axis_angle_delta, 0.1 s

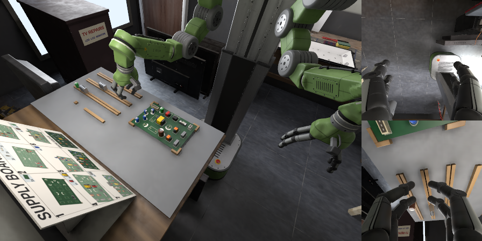R 490 -335 80, -6 -30 -95, 98 -17 -1, 26, tips 19 -21 146, 18 21 146, -18 21 147, -18 -21 146. L 370 379 117, 0 0 -100, 0 -100 0, 126, tips 18 74 147, 18 -74 147, -18 -74 147, -18 74 147. Base. Camera 844 175 579, -56 -33 -76, -57 82 5

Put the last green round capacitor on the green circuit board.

right position: 1.8 -6.6 0.0; rotation: -0.22 -0.14 0.97 2.6; gripper: 2.6; thumb: 0.0 0.0 0.0; index: 0.0 0.0 0.1; middle: 0.0 0.0 0.0; ring: 0.0 0.0 0.1
left position: 0.0 0.0 0.0; rotation: 0.70 0.71 -0.01 0.1
base: 0.0 0.0 0.0
